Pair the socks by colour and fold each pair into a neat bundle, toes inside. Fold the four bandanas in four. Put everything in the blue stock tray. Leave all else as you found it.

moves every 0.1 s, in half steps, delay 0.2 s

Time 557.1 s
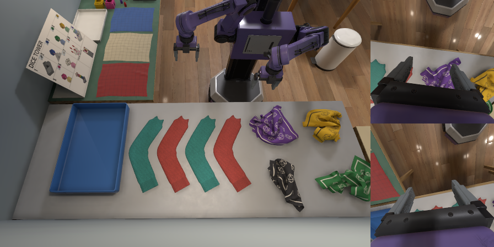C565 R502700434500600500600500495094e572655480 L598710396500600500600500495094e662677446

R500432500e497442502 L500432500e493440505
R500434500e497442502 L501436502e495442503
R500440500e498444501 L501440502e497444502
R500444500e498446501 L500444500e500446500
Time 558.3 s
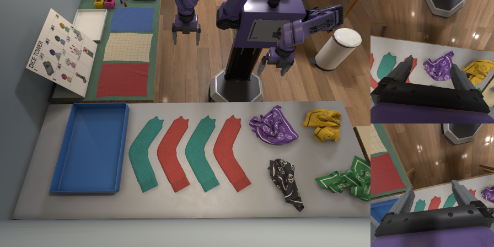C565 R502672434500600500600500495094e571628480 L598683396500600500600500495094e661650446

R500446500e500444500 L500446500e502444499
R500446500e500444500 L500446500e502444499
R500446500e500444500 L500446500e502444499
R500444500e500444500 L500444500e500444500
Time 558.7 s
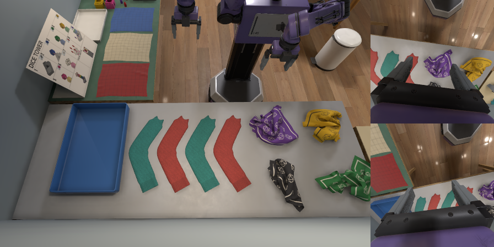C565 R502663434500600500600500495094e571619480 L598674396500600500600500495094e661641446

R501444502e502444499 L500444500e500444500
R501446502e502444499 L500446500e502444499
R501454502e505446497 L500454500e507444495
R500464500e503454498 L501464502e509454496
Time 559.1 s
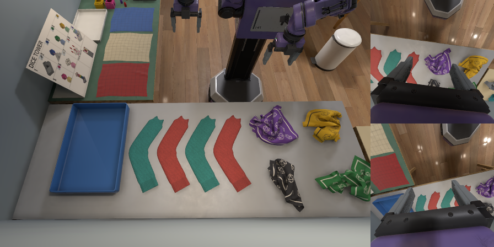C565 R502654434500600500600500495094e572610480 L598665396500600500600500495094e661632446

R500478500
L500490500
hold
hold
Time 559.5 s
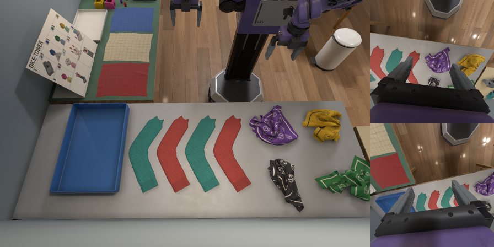C565 R502649434500600500600500495094e572604480 L598659397500600500600500495094e662626446

hold
hold
hold
Re492492513
Re482484527
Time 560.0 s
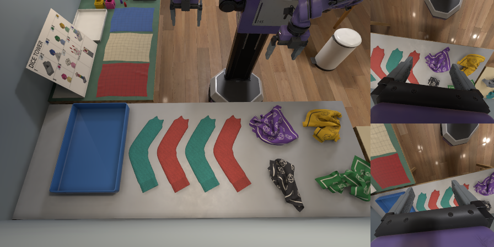C565 R502649434500600500600500495094e572604480 L598659396500600500600500495094e662626446

Re480484531
hold
hold
hold
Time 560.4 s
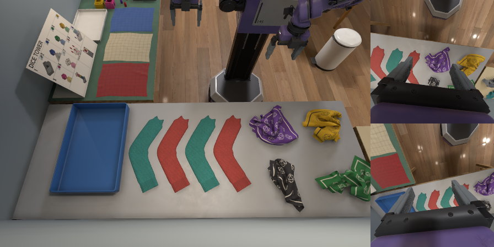C565 R502649434500600500600500495094e570602484 L598659396500600500600500495094e662626446

hold
B500500497
B500500489
B500500478
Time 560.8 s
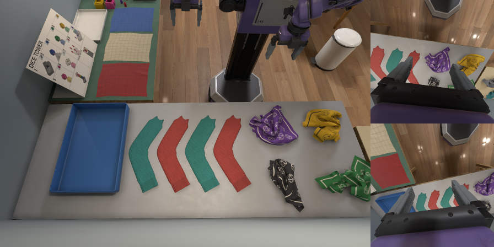C565 R502649434500600500600500495094e569602484 L598659396500600500600500495094e662626446

B500500467
R497500502 L497500502 B500500458
B500500448
B500500440
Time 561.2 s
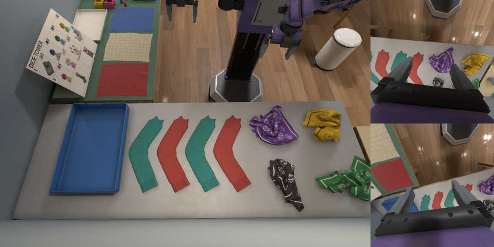C565 R495649444500600500599500487094e566602488 L588659399500600500599500487094e656626443

R499500503 B500500432
B500500426
R499500503 L498498501 B500500421
B500500417
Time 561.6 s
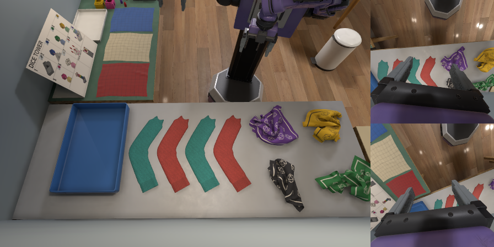C565 R483649469500600500595500469094e561602499 L566659407500600500595500469094e641626438

B500500414
L499500503 B500500412
B500500413
R501500502 B500500414
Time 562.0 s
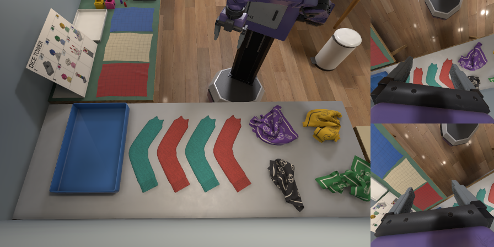C565 R475649503500600500585500447094e558602513 L540659423500600500585500448094e620626435

B500500416
B500500420
B500500426
B500500432
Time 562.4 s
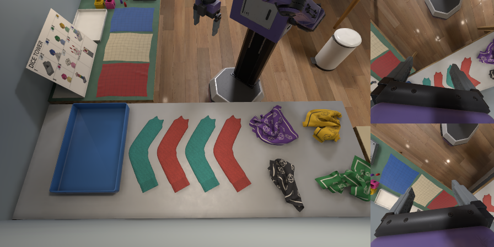C565 R474649537500600500570500429094e557602528 L519659445500600500570500429094e600626438

R501498497 B500500439
L502500496 B500500448
B500500457
B500500467
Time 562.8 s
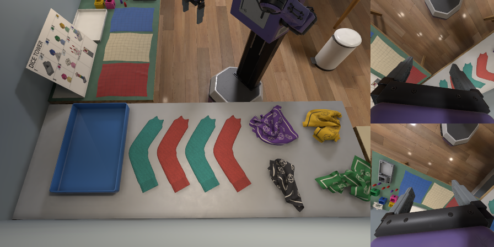C565 R479649563500600500557500418094e560602539 L507659464500600500557500418094e586626443

B500500477
R501500497 B500500488
R499500496 L502498496 B504500496
B513500501
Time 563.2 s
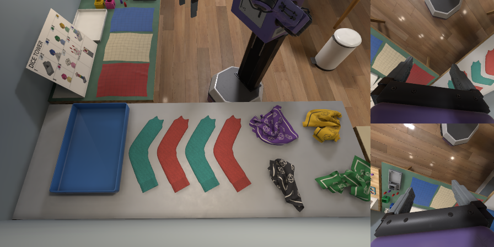C565 R482649573500600500551500414094e561602543 L503659472500600500551500414094e580626445

L499500496 B526500501
B540500501
B552500500
R492502496 B560500501
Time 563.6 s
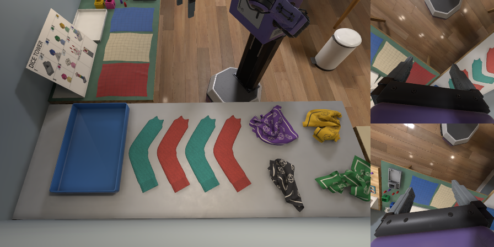C565 R476648568499600500551500414094e553602539 L497658467499600500551500414094e572626440

B565500500
B568500500
B568500500
B564500500
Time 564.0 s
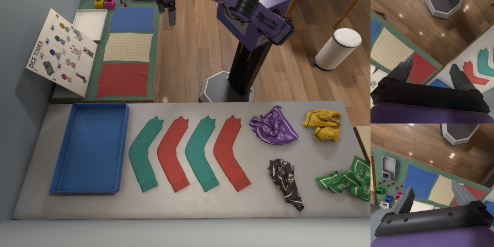C565 R453649554500600500551500414094e531602526 L474659453500600500551500414094e551626427

B557500500
B547500500
B535500501
B522500500
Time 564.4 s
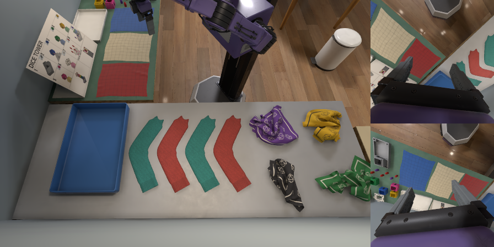C565 R432649542500600500551500414094e511602514 L453659441500600500551500414094e530626415

B510500502
B507500509
B513500522
R501500497 L501500497 B524501536
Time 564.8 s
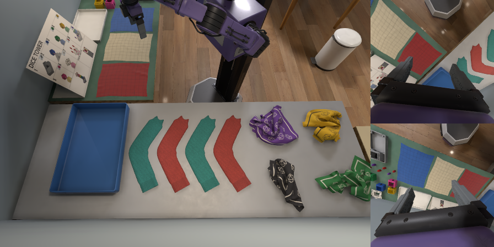C565 R427649538500600500552500414094e505602510 L449659438500600500552500414094e526626412

B534502550
R490504485 L493506486 B542502561
B548503568
B552504575
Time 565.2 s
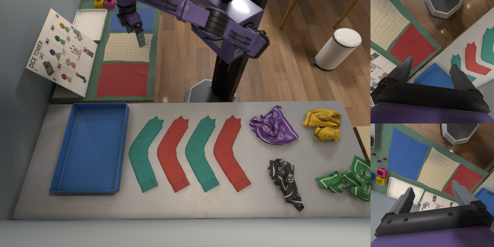C565 R411649513500600500562500422094e493602495 L446659416500600500562500422094e526626400

B555504580
R502498496 B556504580
B555504579
B552504576
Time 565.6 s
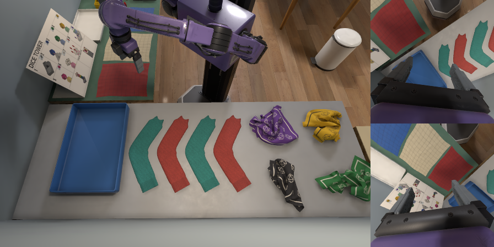C565 R392649466500600500578500437094e476602466 L448659379500600500578500437094e529626380

B548503568
B541502558
B533502547
R500498507 B524501536
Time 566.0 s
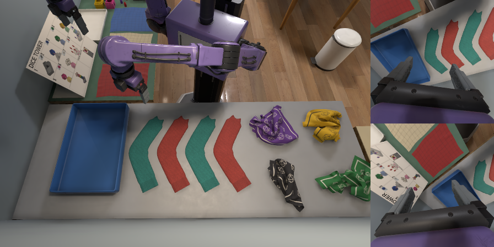C565 R385649420500600500588500453094e466602438 L456659345500600500588500453094e535626364

B515501521
R501498509 L500498507
R500500510 L498498508
hold
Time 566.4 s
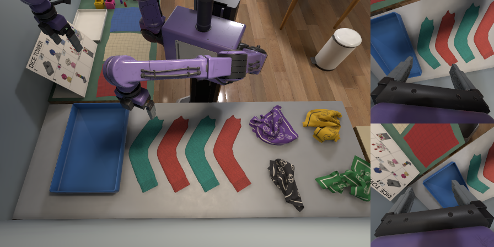C565 R384649404500600501591500460094e464602427 L460659334500600500592500460094e538626358

hold
R501500497
L499500496
hold
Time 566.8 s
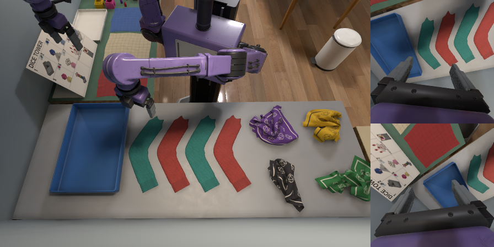C565 R384649405500600500591500459094e464602427 L460659336500600500591500460094e538626358

L499498503
hold
hold
hold
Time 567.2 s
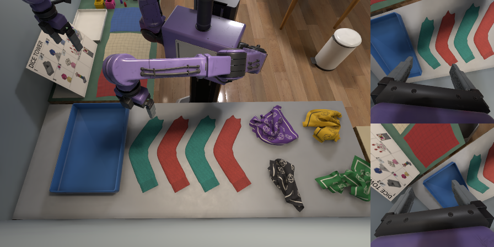C565 R384649405500600500591500460094e465602427 L460659336500600500592500460094e538626359

R500502493500498500500 L502500496500494500500
R500504486500494500500 L503502493499486503500
R500508476500488500500 L504504488498476504500
R502512467500484500500 L505508482497470507500
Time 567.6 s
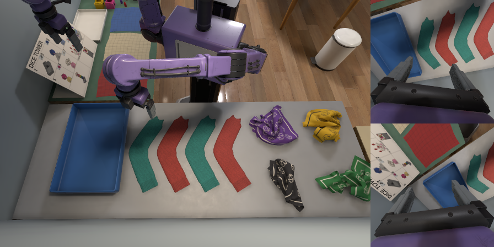C565 R384649404500600500592500460094e464602427 L460659335500600500593500462094e538626358

R504516461500482500500 L507510478497462507500
R506518457500480500500 L506512477497458507500
R511522456500480500500 L506514477498456508500
R511524456500478500497 L506518477498456508497
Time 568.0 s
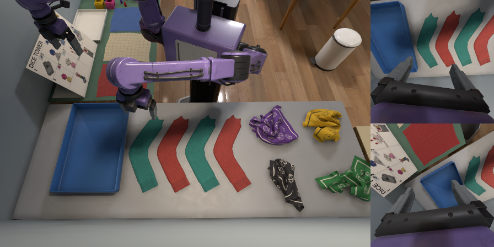C565 R384651398500600500595500469094e463602426 L461660332497600498598503481094e541626356

R514528456500478500500 L505520475498456508500
R515528458500478500500 L505522475498456508500
R519532460498478501500 L503524473501456509500
R520534462498476501500e512508482 L503528473501456509500
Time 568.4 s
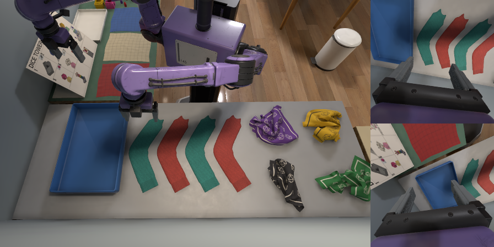C565 R386656391500600500598500481091e464603423 L461663328493600496600507506091e544628352

R523536462500476500500 L503530473502456510500
R524536461500476500497 L503532473500458510497
R525538463500476500500 L502532472502458510500
R527542465500476500500 L501536473502458510500
